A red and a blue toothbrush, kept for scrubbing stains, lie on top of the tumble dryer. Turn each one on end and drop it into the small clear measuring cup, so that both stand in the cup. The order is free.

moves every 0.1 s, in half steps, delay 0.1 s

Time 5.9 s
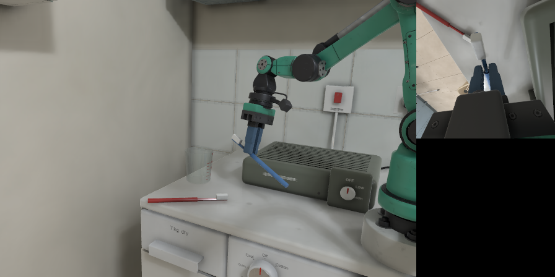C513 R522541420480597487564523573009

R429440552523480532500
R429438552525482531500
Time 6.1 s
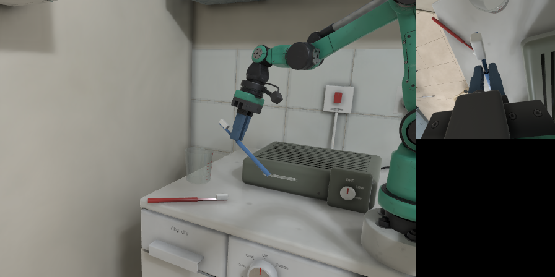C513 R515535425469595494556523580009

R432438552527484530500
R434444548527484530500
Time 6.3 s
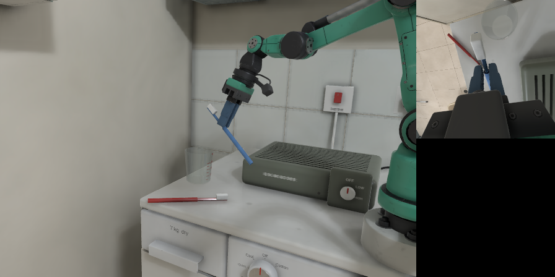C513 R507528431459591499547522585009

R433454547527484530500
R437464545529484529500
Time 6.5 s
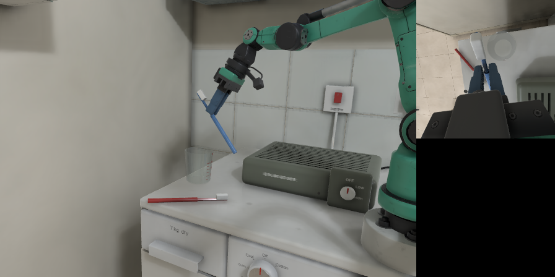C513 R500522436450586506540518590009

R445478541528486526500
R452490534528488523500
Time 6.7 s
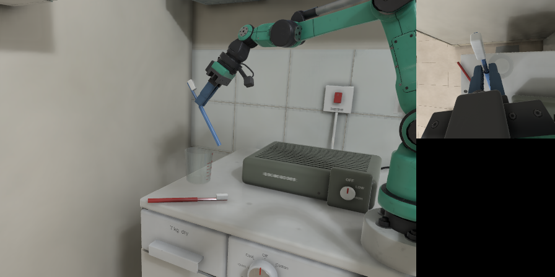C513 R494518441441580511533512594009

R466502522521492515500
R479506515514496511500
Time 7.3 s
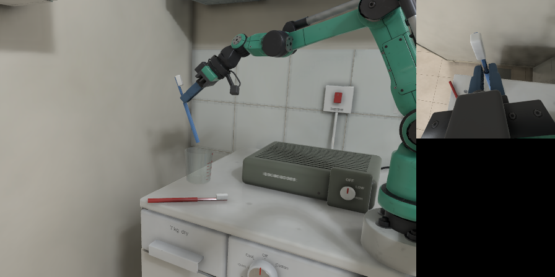C513 R486517447430569519526500596009

R503518500
R506540499
R508560499
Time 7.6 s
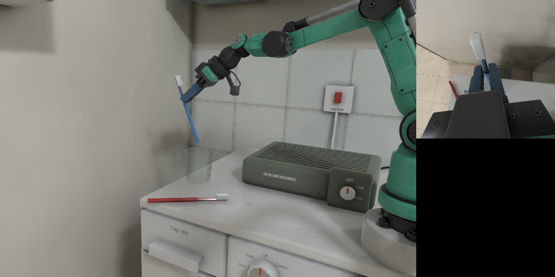C513 R486519447430569519526500596009

R510572497
R510572497
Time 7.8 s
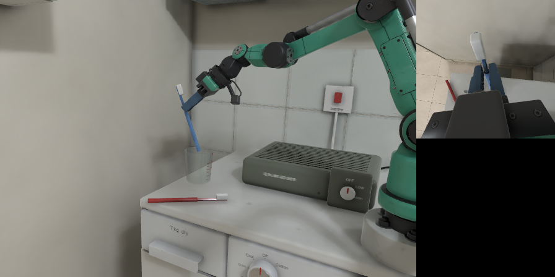C513 R487525446430568519526500596009

R508562499
R507544498
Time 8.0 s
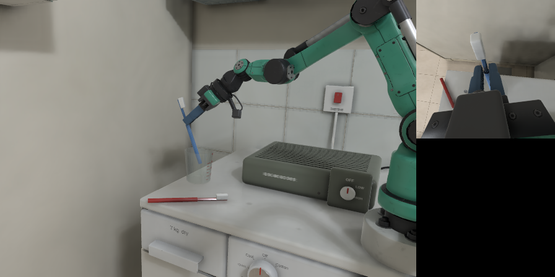C513 R488533446430568519526500596009

R504526498500500500519
R503514500
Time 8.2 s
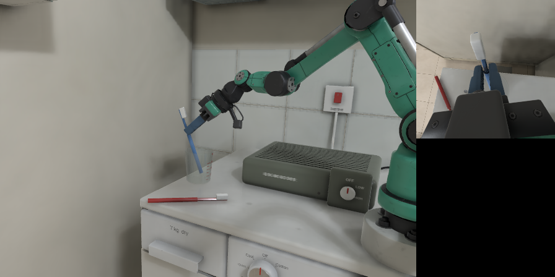C513 R488538446430568519526500596009

hold
hold
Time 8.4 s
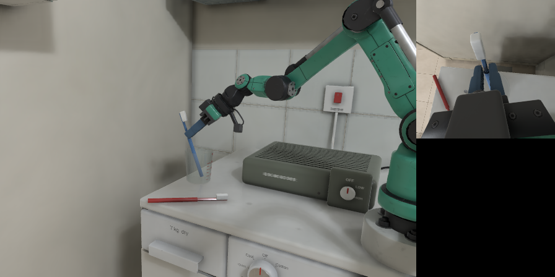C513 R489539446429568519526500596009

hold
hold
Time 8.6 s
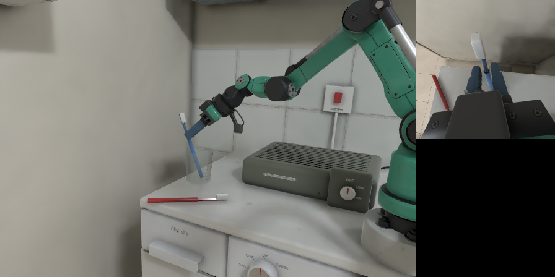C513 R489540446430568519526500596026

hold
hold
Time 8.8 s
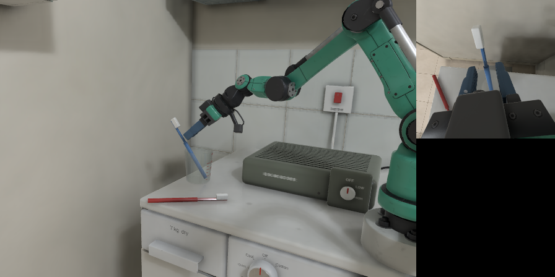C513 R489540446430568519526500596028

R512484497
R521474488501498498500
R517486460502488494500
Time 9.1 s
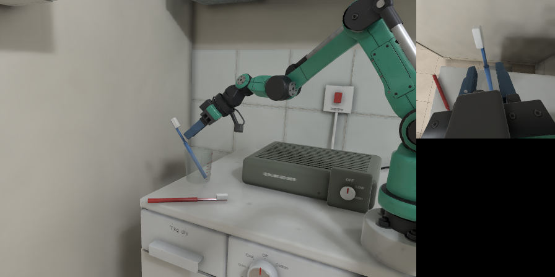C513 R490538446430568519526500596028

R504508431501480488500
R493534412500476487500
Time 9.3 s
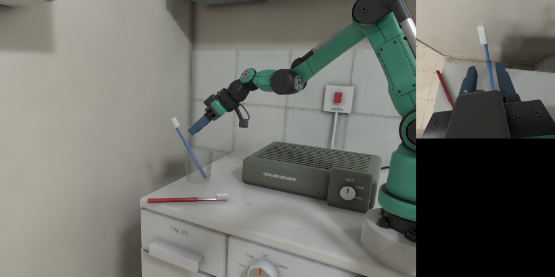C513 R492536442430570517523499597028

R488554412498476486500
R494568414498474479500
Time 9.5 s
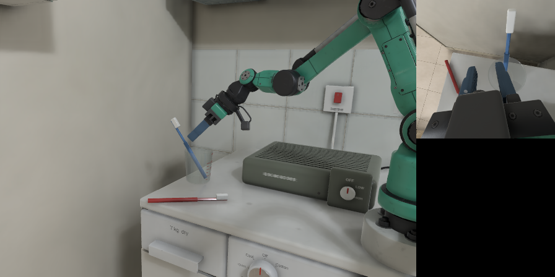C513 R491539433432573511515498599028

R503572422500474473500
R506568432497476473500
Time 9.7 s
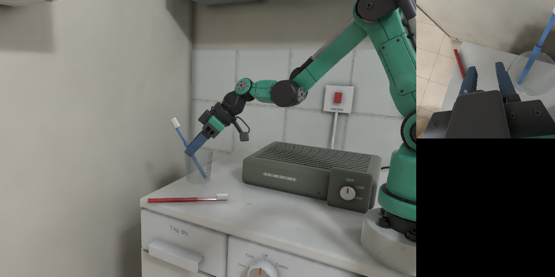C513 R490547424437578505505498600028

R506560442498480476500
R504544461497486483500
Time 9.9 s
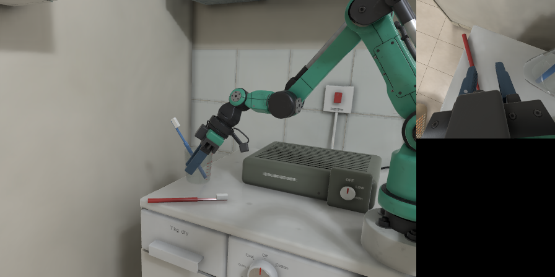C513 R491554416445583499496498600028

R504532478498490489500
R502518491499496494500
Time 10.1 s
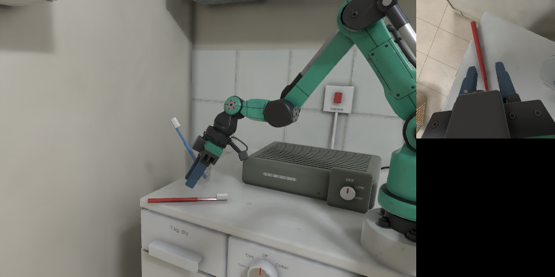C513 R491559412451587496490499600028

hold
hold
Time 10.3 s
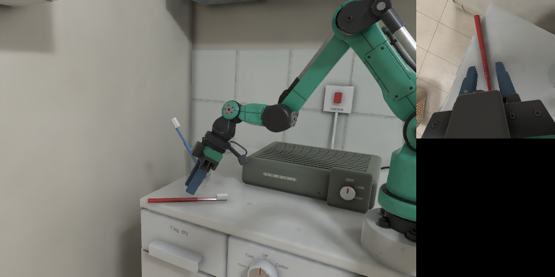C513 R491561410453588495488500599028

hold
R497512498
R494526495
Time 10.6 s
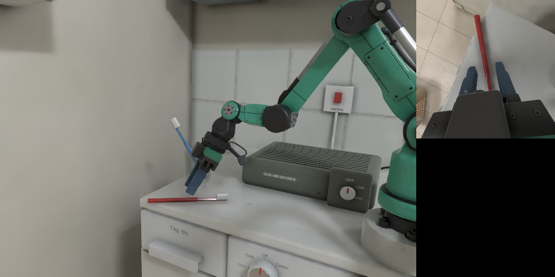C513 R491561410453588495488500599028

R494528495
R497520498
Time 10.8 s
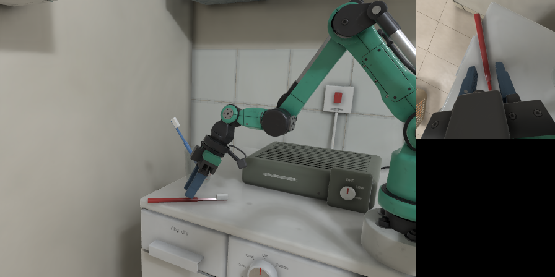C513 R491564410453588495488500599028

R498510499
hold
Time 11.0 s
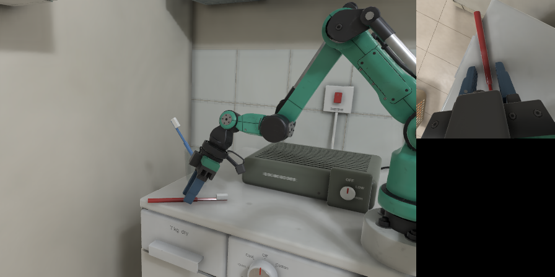C513 R490566410453588495489500599028

hold
R499500502500498500472
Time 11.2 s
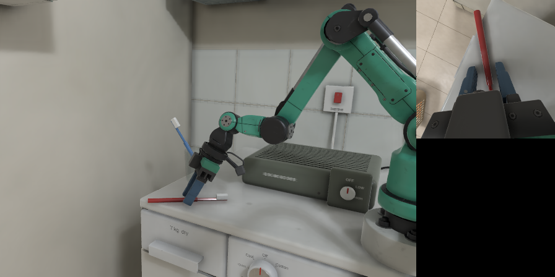C513 R490567409453588495489500599028

hold
hold
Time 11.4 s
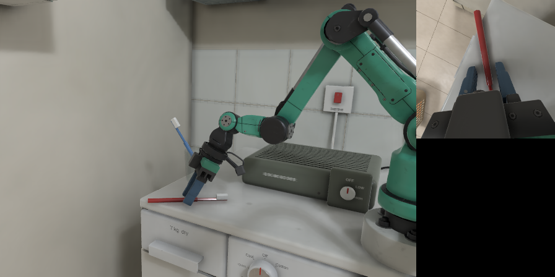C513 R490567410453588494488500599028

hold
hold
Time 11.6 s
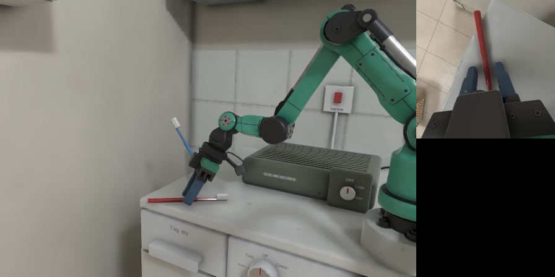C513 R490567410453588494488500599018

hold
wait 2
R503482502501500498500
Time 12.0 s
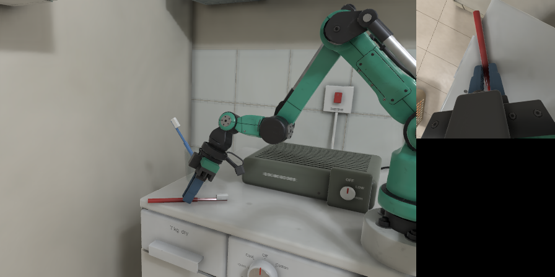C513 R490567410453588494488500599009

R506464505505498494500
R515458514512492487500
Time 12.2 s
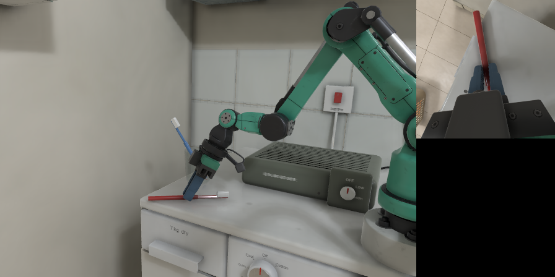C513 R490564410454589495487499599009

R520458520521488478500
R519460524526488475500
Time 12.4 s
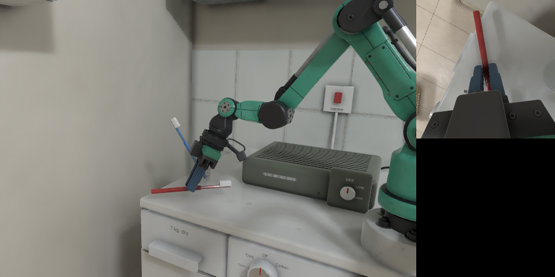C513 R492560412459591498484495599010

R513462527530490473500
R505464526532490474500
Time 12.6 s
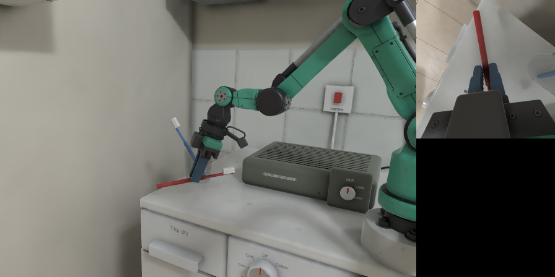C513 R494556414469595506479487597010

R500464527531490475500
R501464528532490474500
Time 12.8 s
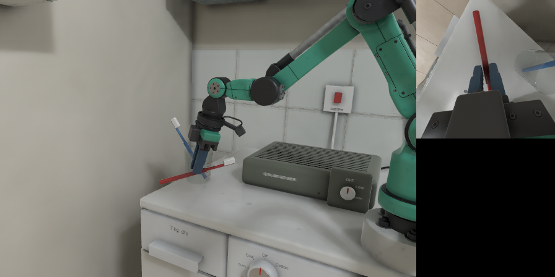C513 R495552417477596516473478594010

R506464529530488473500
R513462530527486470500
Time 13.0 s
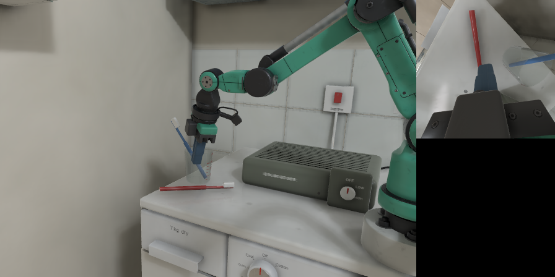C513 R495548420486595527467470590000

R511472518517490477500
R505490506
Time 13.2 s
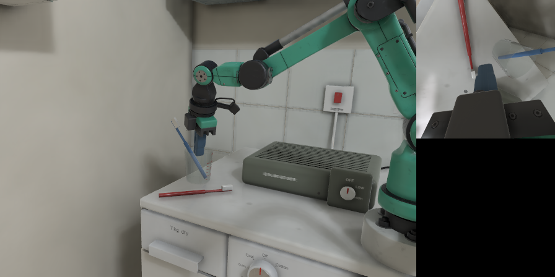C513 R496544423495594535459466585000

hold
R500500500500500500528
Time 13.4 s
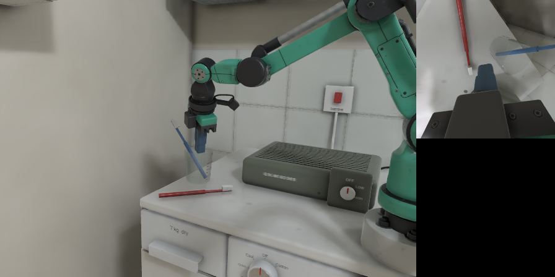C513 R497543423496593535458466584000

R500504500498500503500
R500510497492502507500
R500518497488504513500
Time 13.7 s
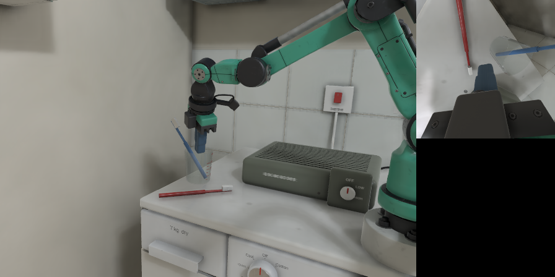C513 R497543423496594535458467585000

R500524497483506520500
R500528497478506523500
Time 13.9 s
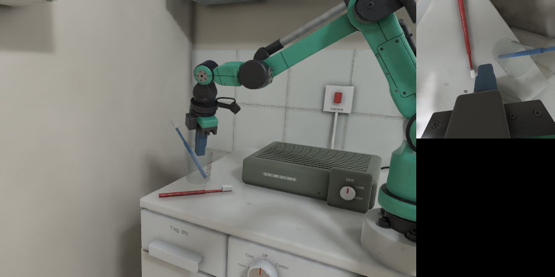C513 R497545423492595531461468586000

R501530496475508524500
R501532496475508524500
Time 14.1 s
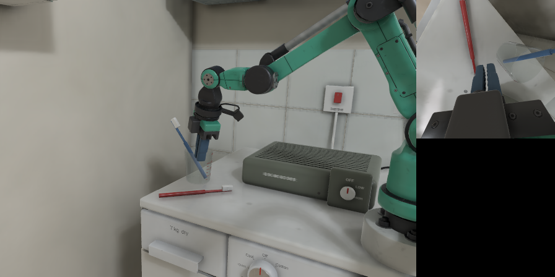C513 R496548423484596524466472590015

R501530496475508524500
R501528496473508523500
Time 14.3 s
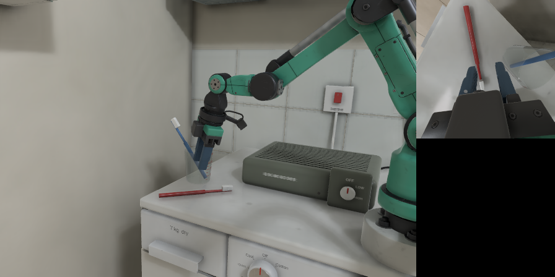C513 R497552422476596515471478593028

R501528496473508523500
R499526494475506521500
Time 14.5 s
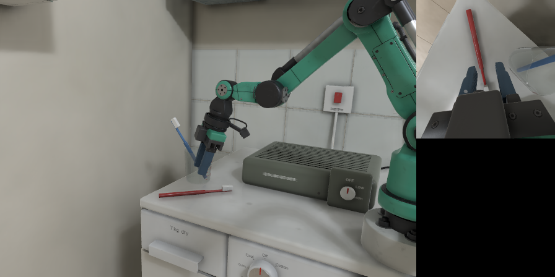C513 R497555422469595507475485596028

R499522494479506519500
R498520496482506514500
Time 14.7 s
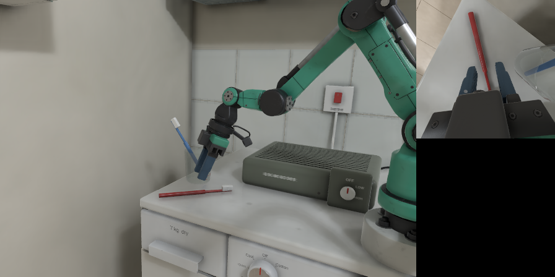C513 R497558421461592499478492597028

R497518498487504510500
R498512499494502505500
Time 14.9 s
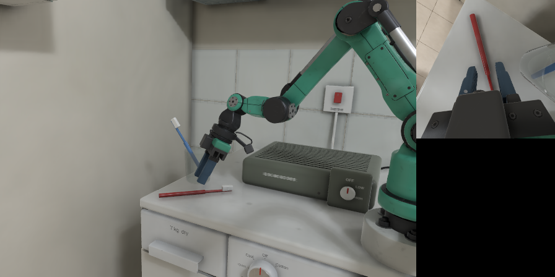C513 R496560421456589494481497598028

hold
hold
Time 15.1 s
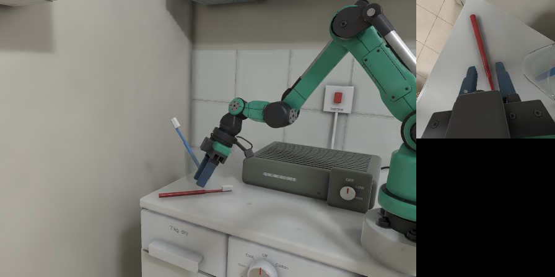C513 R496561421454588492482500598028

R498502499
R495514496
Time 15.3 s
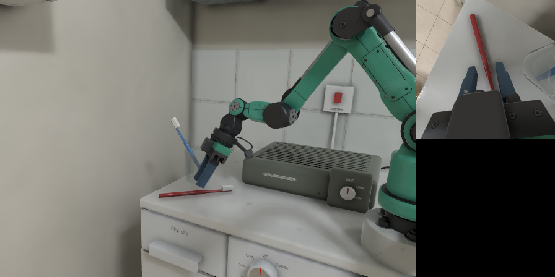C513 R496561421454588492482500598028

R491524496500502500500
R492526497
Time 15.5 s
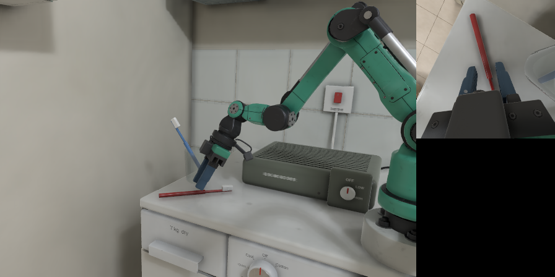C513 R495563420454588492482500598028

R496520499
R498512499
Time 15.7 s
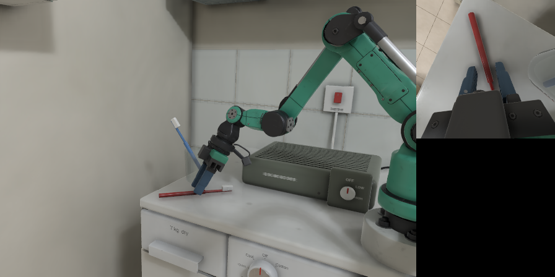C513 R495566420453588492483500599028

hold
hold
